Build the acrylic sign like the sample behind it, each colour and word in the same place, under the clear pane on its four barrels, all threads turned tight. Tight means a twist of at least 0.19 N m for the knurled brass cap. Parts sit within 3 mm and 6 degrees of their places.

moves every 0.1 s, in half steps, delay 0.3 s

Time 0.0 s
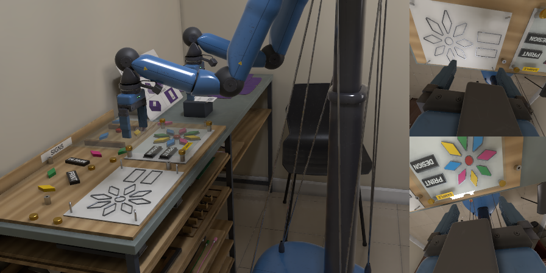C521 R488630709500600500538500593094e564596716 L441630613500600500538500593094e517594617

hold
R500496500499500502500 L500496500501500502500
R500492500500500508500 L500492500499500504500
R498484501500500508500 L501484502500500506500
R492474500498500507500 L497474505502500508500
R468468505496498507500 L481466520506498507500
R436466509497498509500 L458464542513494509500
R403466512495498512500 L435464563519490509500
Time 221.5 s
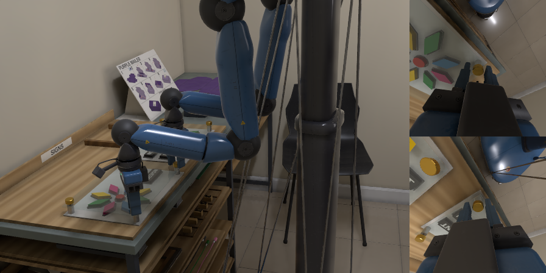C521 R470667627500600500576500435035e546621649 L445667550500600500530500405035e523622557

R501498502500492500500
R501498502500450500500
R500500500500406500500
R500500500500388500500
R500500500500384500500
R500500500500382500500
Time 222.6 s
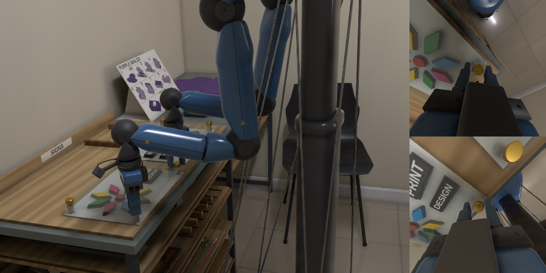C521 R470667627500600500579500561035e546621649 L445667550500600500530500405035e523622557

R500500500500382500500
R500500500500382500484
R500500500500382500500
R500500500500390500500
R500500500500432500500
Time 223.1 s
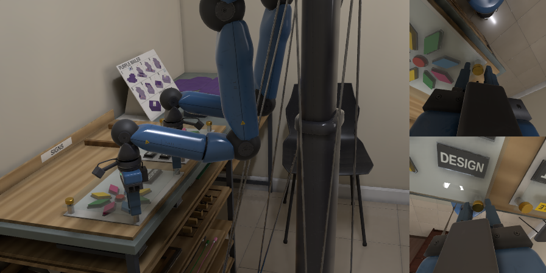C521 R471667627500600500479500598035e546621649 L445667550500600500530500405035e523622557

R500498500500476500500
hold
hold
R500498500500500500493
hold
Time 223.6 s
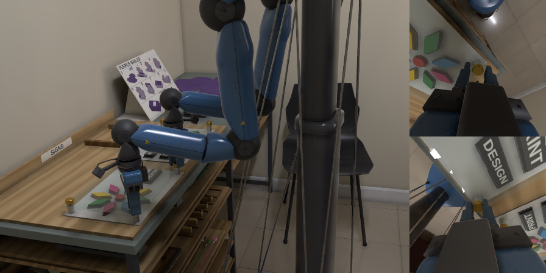C521 R471667627501600500424500565024e546621649 L445667550500600500530500405035e523622557

R500498500501500502504
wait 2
R500498500500500500500
R500498500500508500500
R500498500500550500500
R500498500500596500500
R500498500500616500500
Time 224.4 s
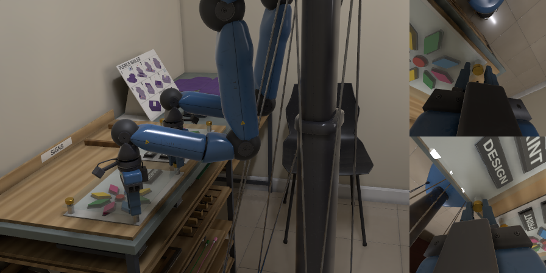C521 R471667627500600500425500566024e546621649 L445667550500600500530500405035e523622557

R500500500500618500500
R500500500500620500500
R502500499500620500490
R502500499500618500500
R500500500500620500500
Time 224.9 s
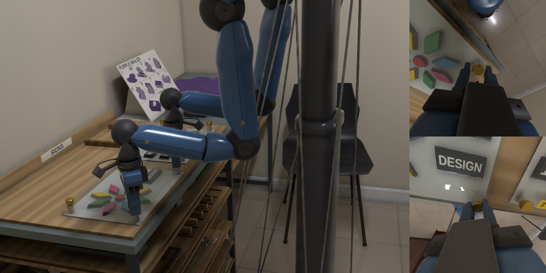C521 R470667627500600500506500600025e546621649 L445667550500600500530500405035e523622557

R500500500500620500500
R500500500500620500500
R500498500500620500500
R500498500500620500500
R500500500500620500500
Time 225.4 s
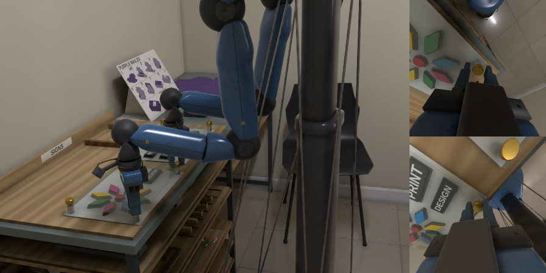C521 R471667627500600500593500537024e546621649 L445667550500600500530500405035e523622557

R500500500500610500500
R500500500500572500500
hold
R500500500500504500500
R500500500500502500504
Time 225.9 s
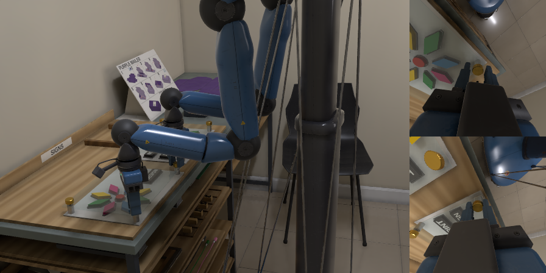C521 R471667627500600500579500438024e546621649 L445667550500600500530500405035e523622557

hold
R500500500500504500500
R500500500500520500500
R500500500500534500500
R500500500500528500500
hold
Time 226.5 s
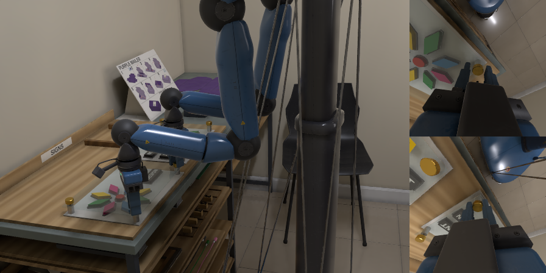C521 R470667627500600500574500433024e546621649 L445667550500600500530500405035e523622557

hold
hold
hold
R500500500500520500500
R500500500500536500500
R500500500500528500500
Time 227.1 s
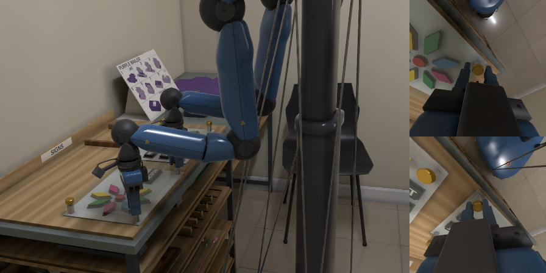C521 R470667627500600500563500423024e546621649 L445667550500600500530500405035e523622557

hold
hold
R500498500500500500511
hold
hold
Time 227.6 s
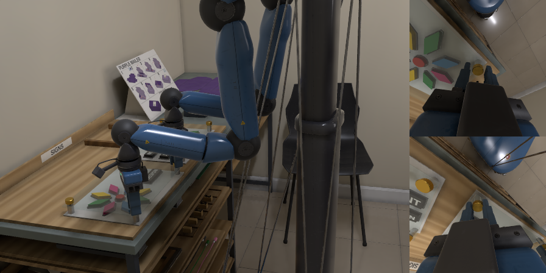C521 R470667627500600500549500413024e546621649 L445667550500600500530500405035e523622557

hold
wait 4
R502490499 L500488500
R502478499 L500476500
R498466501500496500500 L500466500500496500500
R496464501500488500500 L496464501500486500500
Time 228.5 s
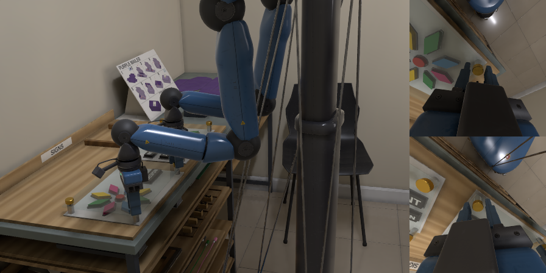C521 R470667627500600500549500413035e546621649 L445667550500600500530500405035e523622557

R489476505500466500500 L489476503500464500500
R481492508502442499500 L481492506500442500500
R476498509502424499500 L476500509500424500500
R473500508500414500500 L472500511500412500500
R471500509500408500500 L471500509500408500500
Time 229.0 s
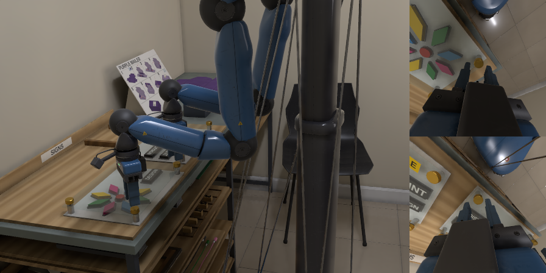C521 R469660627499600500560500420035e544621648 L444659551500600500543500410035e520622557

R472500511500406500500 L471500509500406500500
R472500511500408500500 L472500511500406500500
R472500511500408500500 L472498511498406501500
R470498511500406500500 L472500511498406501500
R470498511500406500500 L472500511501408502500
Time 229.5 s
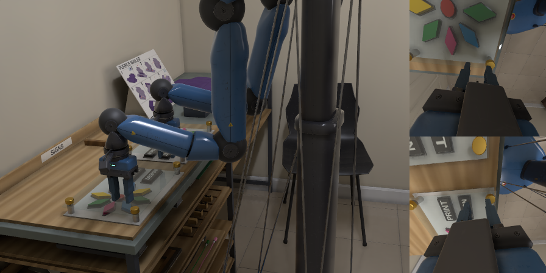C521 R462659630500600500599500488035e538620648 L436659553500600500595499469035e513623556

R471500509501408502500 L471500509501408502500
R473500508501408502500 L471498509500406500500
R472498511500406500500 L472498511500406500500
R472498511500406500500 L472500511500406500500
R472500511500408500500 L472500511500406500500
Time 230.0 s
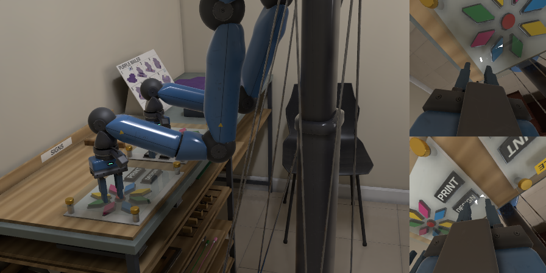C521 R454660632500600500573500569035e531618647 L428660556500600499584500554035e505622556

R472500511500408500500 L472498511500406500500
R472500511500406500500 L471498509501406502500
R472500511501406502500 L471500509501406502500
R471498509501408502500 L472500511500406500500
R471498509500408500500 L472500511500406500500
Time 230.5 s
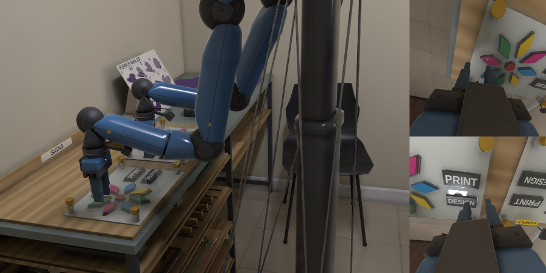C521 R446660635500600500493500600035e524615647 L420659558501600500510500599035e497621557

R472498511500406500500 L472498511500408500500
R472500511500406500500 L472498511500408500500
R472500511501408502500 L472500511500406500500
R472500511501408502500 L471500509501406502500
R472498511500406500500 L471498509501406502500
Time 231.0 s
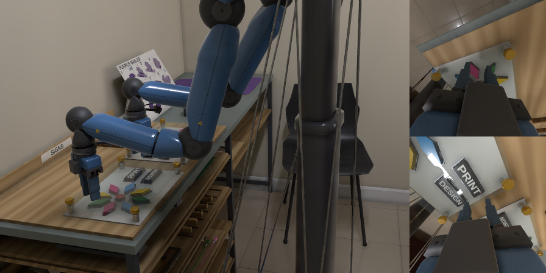C521 R438659638500600499418501557035e517611648 L412659561501600500429501570035e489620557

R474498510500412500500 L474498510500412500500
R481500508500436500500 L481500508500436500500
R489500503501464502500 L489500503500462500500
R496498501501480502500 L494498502500480500500
R498498501500488500500 L498498501500488500500
